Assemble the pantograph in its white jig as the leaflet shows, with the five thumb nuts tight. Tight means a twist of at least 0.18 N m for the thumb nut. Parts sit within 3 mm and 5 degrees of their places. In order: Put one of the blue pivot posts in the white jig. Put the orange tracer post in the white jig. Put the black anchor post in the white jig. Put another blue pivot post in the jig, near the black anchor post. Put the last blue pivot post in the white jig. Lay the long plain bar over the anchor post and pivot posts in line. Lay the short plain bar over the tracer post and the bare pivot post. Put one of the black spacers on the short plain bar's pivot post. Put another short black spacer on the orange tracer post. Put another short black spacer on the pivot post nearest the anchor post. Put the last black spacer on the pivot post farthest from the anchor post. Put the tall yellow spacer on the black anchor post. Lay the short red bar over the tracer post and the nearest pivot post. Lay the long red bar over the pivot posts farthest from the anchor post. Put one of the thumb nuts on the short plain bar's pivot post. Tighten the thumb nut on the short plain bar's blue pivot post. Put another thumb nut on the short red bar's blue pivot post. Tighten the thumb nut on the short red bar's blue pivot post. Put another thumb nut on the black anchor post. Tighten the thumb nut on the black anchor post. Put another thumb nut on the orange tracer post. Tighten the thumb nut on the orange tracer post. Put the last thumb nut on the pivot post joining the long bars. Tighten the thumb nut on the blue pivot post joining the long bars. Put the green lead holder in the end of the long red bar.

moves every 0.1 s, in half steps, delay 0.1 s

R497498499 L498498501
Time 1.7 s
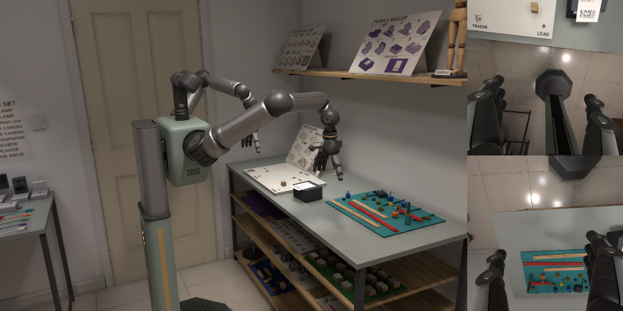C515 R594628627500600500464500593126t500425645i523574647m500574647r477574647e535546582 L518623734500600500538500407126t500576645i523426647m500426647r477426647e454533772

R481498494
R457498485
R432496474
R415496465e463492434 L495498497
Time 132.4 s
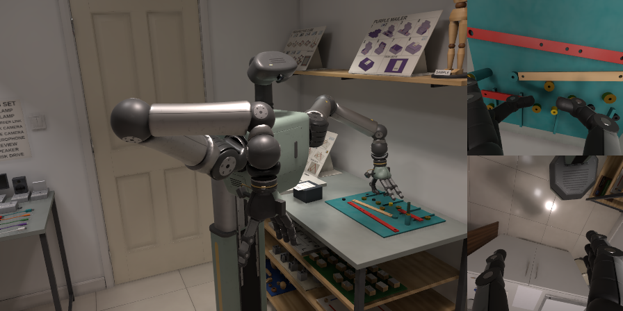C515 R511611447499600500575501566126t500425645i523574647m500574647r477574647e439533459 L668676673504599489465512593031t500525629i523398629m500477630r477397629e601565682

L491498503502536499500
L491498505502536499500e505496496
L493500504502536499500
L493500504500536500500
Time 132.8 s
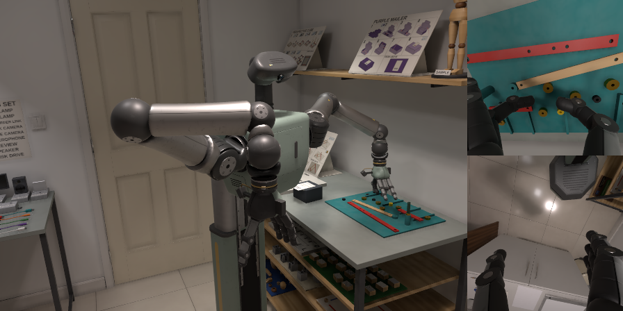C515 R511611447499600500575501566126t500425645i523574647m500574647r477574647e439534460 L666676674500599490495510599031t500525629i523398629m500477630r477397629e603563680

L491500505500536500500
L491500505502536499500
L491502505502536499500
L491502505502536499500
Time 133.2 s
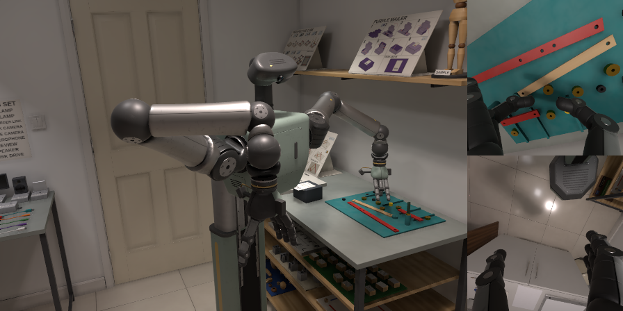C515 R511611447499600500575501566126t500425645i523574647m500574647r477574647e439534460 L665677675497600491523510597031t500525629i523398629m500477630r477397629e606560679

L491502505502536499500
L493502504502536499500
L491504505502536499500
L491504505501536497500
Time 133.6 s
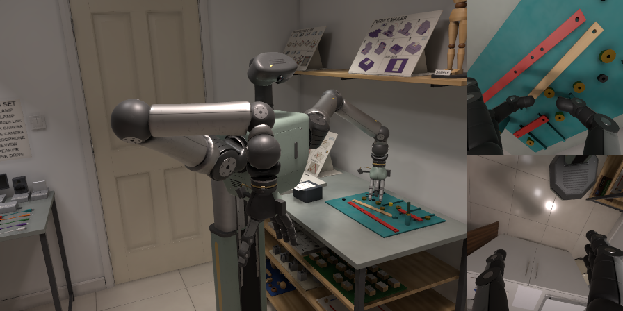C515 R511611447499600500575501566126t500425645i523574647m500574647r477574647e439534460 L664678676495600493548509587031t500525629i523398629m500477630r477397629e608558677

L491506505501534497500
L491508505502534499500
L492510503502536499500e509500495
L491512503501536497500e504504499
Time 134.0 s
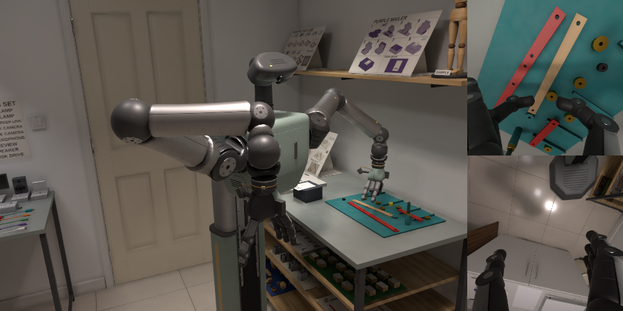C515 R511611447499600500575501566126t500425645i523574647m500574647r477574647e439534460 L662679677494600496570507571031t500525629i523398629m500477630r477397629e610557676

L491518505499534498500
L491524505499532498500
L493532504502522499500
L496534501502512499500
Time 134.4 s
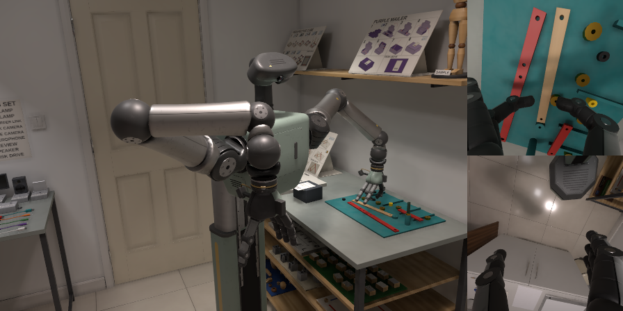C515 R511611447499600500575501566126t500425645i523574647m500574647r477574647e439534460 L661683678494600497584507554031t500525629i523398629m500477630r477397629e611558676

L498522501
hold
L496498501
hold
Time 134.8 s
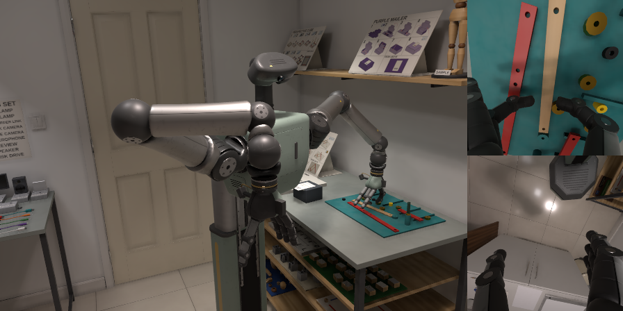C515 R511611447499600500575501566126t500425645i523574647m500574647r477574647e439534460 L661689678494600498587506549031t500525629i523398629m500477630r477397629e614560675

L498500501
L499514498
L497530499
L498532501
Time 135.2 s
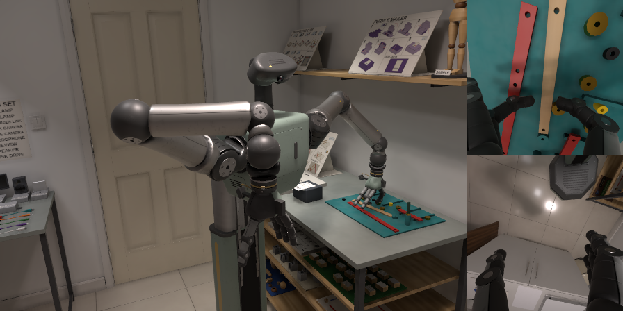C515 R511611447500600500575501566126t500425645i523574647m500574647r477574647e439534460 L661690678494600498587506549031t500525629i523398629m500477630r477397629e614561674

L498526501
L498514501
hold
L496502499
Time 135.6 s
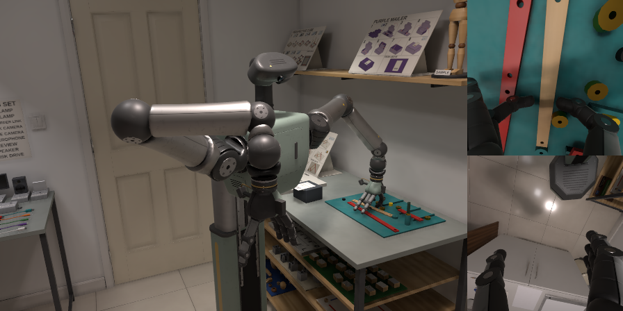C515 R511611447499600500575501566126t500425645i523574647m500574647r477574647e439534460 L661696678494600498587506549031t500525629i523398629m500477630r477397629e617564673

hold
L496500499498500501500t500496500m500503500
Lt500493500m500507500
Lt500490500m500510500
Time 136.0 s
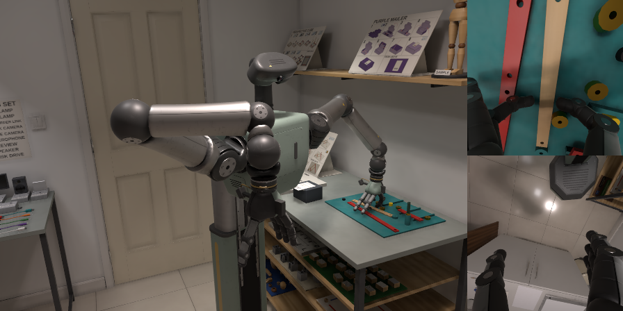C515 R511611447499600500575501566126t500425645i523574647m500574647r477574647e439534460 L661696678494600498587506550029t500525629i523398629m500478630r477397629e617564673

Lt500489500m500510500
Lt500491500m500505500
Lt500503499m500502498
Lt500502497i500502502m500506496r500502502
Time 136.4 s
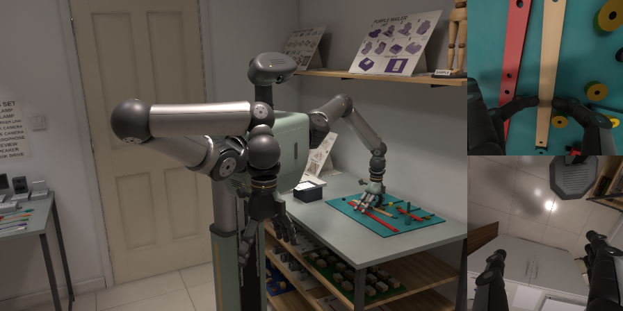C515 R511611447499600500575501566126t500425645i523574647m500574647r477574647e439534460 L661695678494600498587506550017t500518630i523398629m500484632r477397629e617564673

Li500503503r500503503
L500494500t500498499i500504503m500506498r500504503
L500482500i500503503m500505499r500504503
L498458501t500496499i500503502
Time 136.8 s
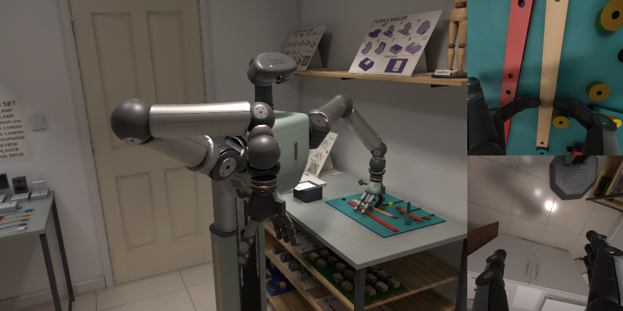C515 R511611447499600500575501566126t500425645i523574647m500574647r477574647e439534460 L661695678494600498587506549017t500520628i523401633m500486629r477401632e616563673

L498432501t500495498i500505504m500506498r500506504
L496416501t500494498m500507497r500506505e462456513
L496410499i500506504m500508497r500507505e459456511
L498418501t500493497m500509495r500507504e466462507
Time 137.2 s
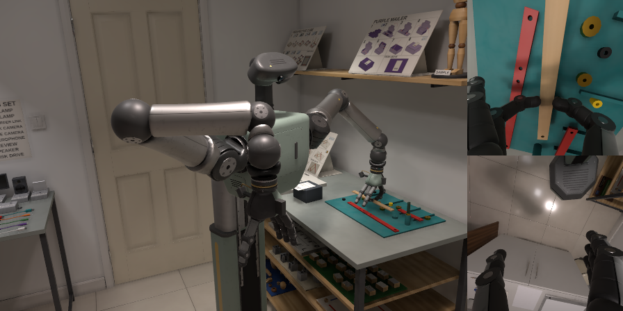C515 R511611447499600500575501566126t500425645i523574647m500574647r477574647e439534460 L661683678494600498587506550016t500520629i523405636m500486631r477406636e611557675

L498434501i500504503m500511495r500503502
L497458499t500492496i500505503m500512494r500504502
L498480501i500506503m500513493r500505503
hold
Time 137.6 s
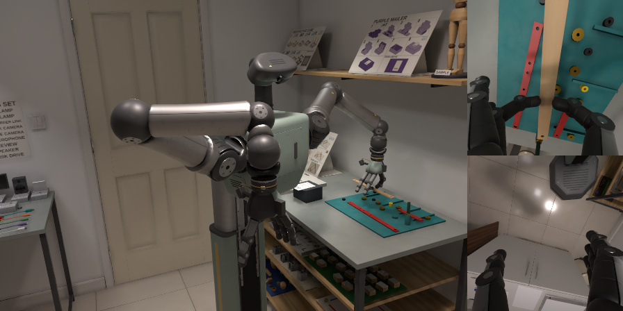C515 R511611447499600500575501566126t500425645i523574647m500574647r477574647e439534460 L661669678494600498587506550016t500519629i523411640m500486631r477412640e605550676

Lt500491495i500505503m500514492r500506503
Li500506503r500505503
B498501503
Li500505502r500504502 B493504512
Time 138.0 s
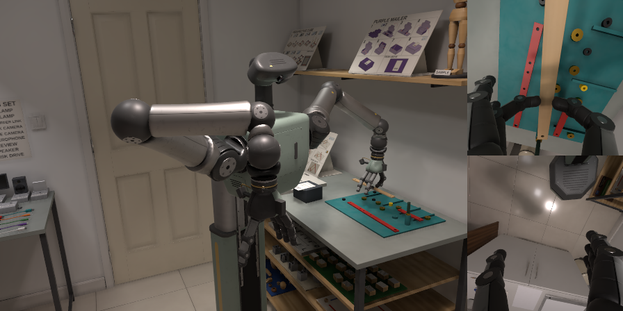C515 R511611447499600500575501566126t500425645i523574647m500574647r477574647e440534460 L661668678494600498587507550016t500519629i523418643m500486631r477419644e605550677

B487509524
B479513537
B472517549
B467520558
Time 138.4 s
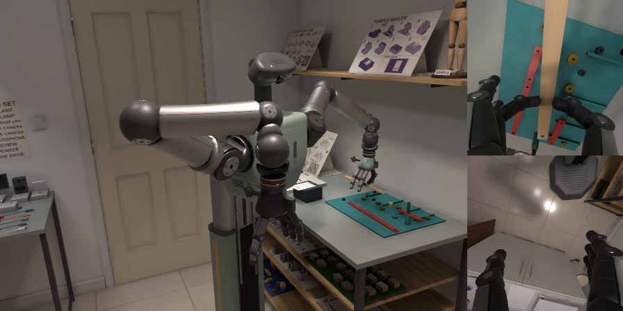C515 R521611454500600500569500572126t500425645i523574647m500574647r477574647e450534462 L650668698494600498582506557016t500519629i523421644m500486631r477422645e592550695

B462522566
B458524572
B457525576
B457524576
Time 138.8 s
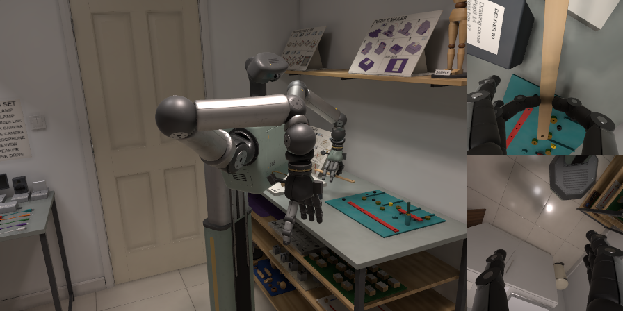C515 R541611478500600500553501585126t500425645i523574647m500574647r477574647e471534471 L618668742495600496569507572016t500519629i523422645m500486631r477422645e560550729

B457524575
B459523571
B463521565
B469518556
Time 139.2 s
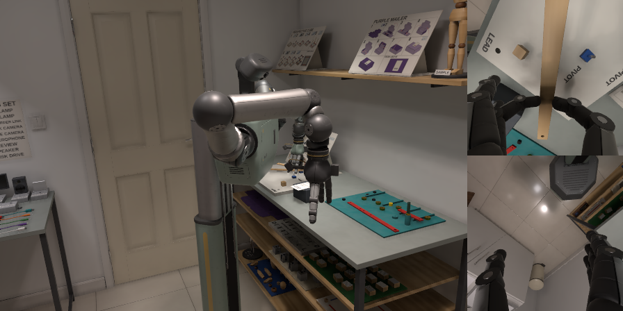C515 R555611504500600499535501594126t500425645i523574647m500574647r477574647e485534481 L578669778496600495553507584016t500519629i523422645m500486631r477422645e530550750

B474516547
B480512536
B487508524
hold
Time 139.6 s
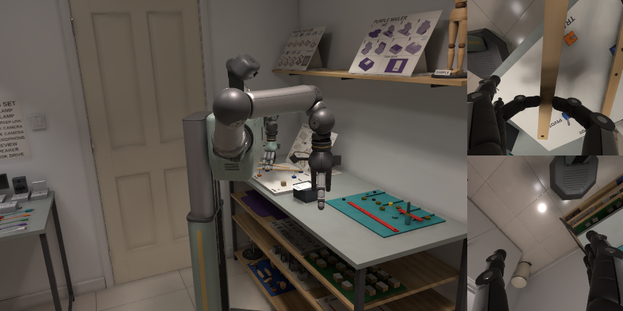C515 R561611524500600499522501598126t500425645i523574647m500574647r477574647e496534491 L545669798497600494540507591016t500519629i523422645m500486631r477422645e502550764

hold
hold
hold
hold
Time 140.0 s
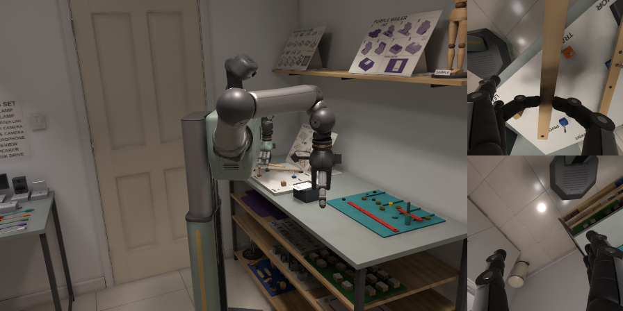C515 R563611525500600500520500598126t500425645i523574647m500574647r477574647e498534492 L542668800497600494539506592016t500519629i523422645m500486631r477422645e499550765

hold
hold
hold
hold
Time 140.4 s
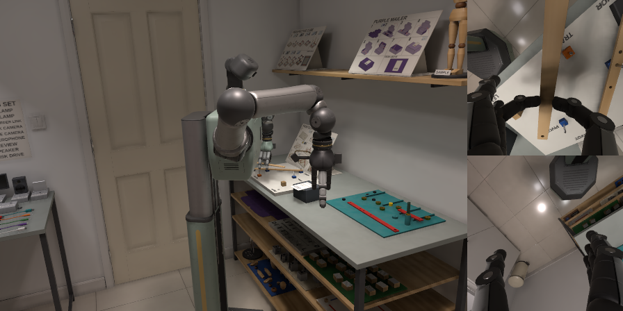C515 R562611526500600499520501598126t500425645i523574647m500574647r477574647e498534492 L541669800497600494539507592016t500519629i523422645m500486631r477422645e499550765

L529510511499494496500
L561524524497488492500
L575536530496486493500
L568538528496488493500
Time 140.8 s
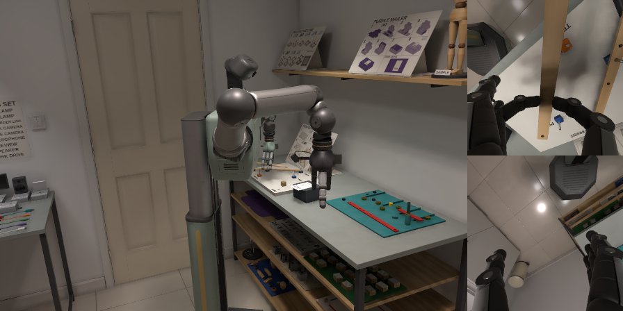C515 R562611525500600499520501598126t500425645i523574647m500574647r477574647e498534492 L550672804500600493534507594016t500519629i523422645m500486631r477422645e506556768

L546538518498492494500
L521532508501496496500
L504518501
L497504499
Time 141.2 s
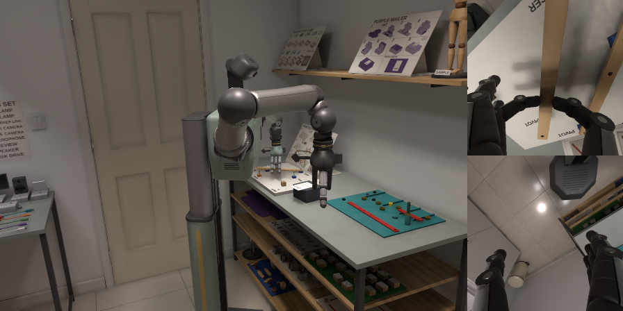C515 R563611526500600499520501598126t500425645i523574647m500574647r477574647e497534492 L559680807504600491529508595016t500519629i523422645m500486631r477422645e513563770

hold
hold
L497500499504500499500
L496500499506498498500
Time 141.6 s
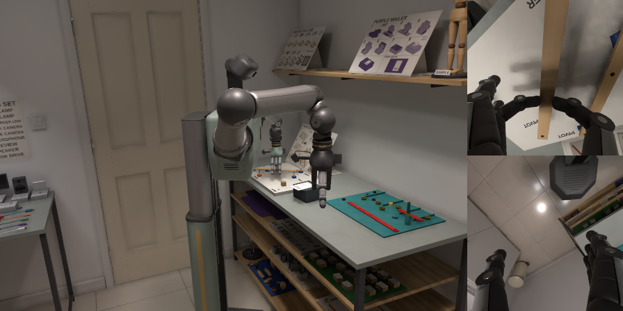C515 R562611526500600499520501598126t500425645i523574647m500574647r477574647e498534492 L559681808504600492529507595016t500519629i523422645m500486631r477422645e512562770

L496500499
L496500499502500499500
L497504499
L499506498
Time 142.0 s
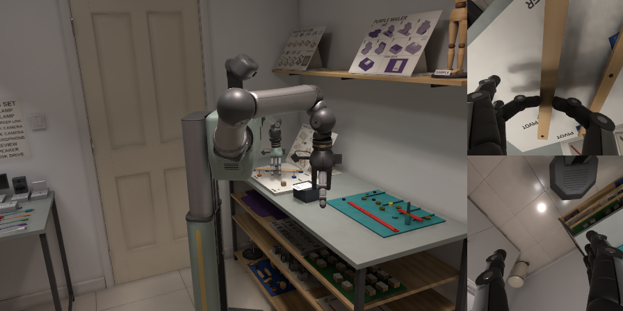C515 R562611526500600499520501598126t500425645i523574647m500574647r477574647e498534492 L559681808505600494529504596016t500519629i523422645m500486631r477422645e511562770

L499506498
L497504499
L497502499
hold
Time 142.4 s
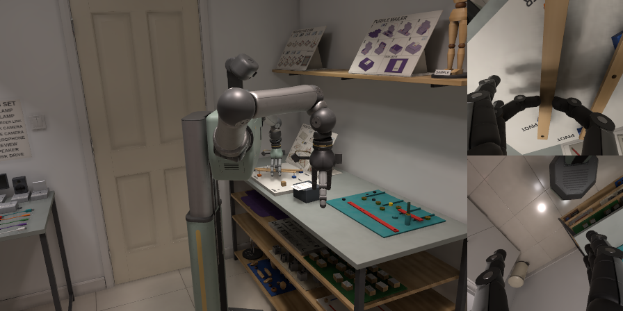C515 R562611526500600499520501598126t500425645i523574647m500574647r477574647e498534492 L559683808505600494529504596016t500519629i523422645m500486631r477422645e512563770

hold
hold
L497508499
L497520499
L499524498
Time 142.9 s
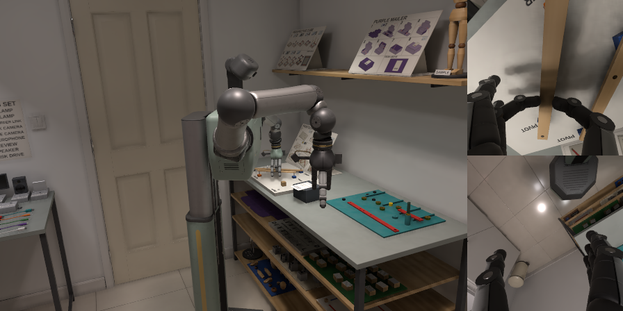C515 R562611526500600499520501598126t500425645i523574647m500574647r477574647e498534492 L558685808505600494529504596016t500519629i523422645m500486631r477422645e513564770

L497520499
L498512501
L497502499
hold
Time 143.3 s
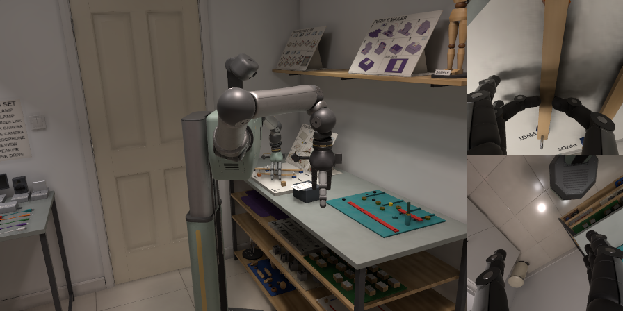C515 R562611526500600499520501598126t500425645i523574647m500574647r477574647e498534492 L559689808505600494529504596016t500519629i523422645m500486631r477422645e515566770

hold
Lt500493497m500511494
Lt500498499m500504498
Lt500501500m500499500
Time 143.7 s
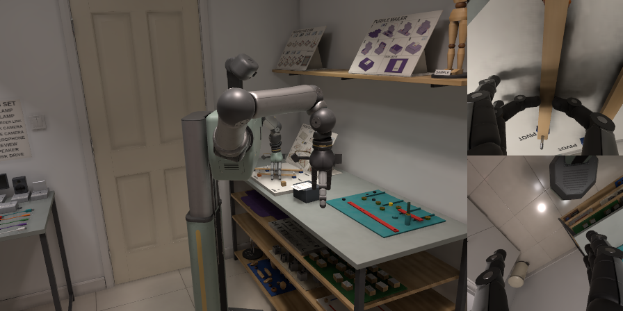C515 R562611526500600499520501598126t500425645i523574647m500574647r477574647e498534492 L559688808505600494529504596016t500519629i523422645m500486631r477422645e515566770

hold
Lm500499500
Lt500501500i500494497m500497500r500494497
Lt500504500i500487493m500494500r500486492
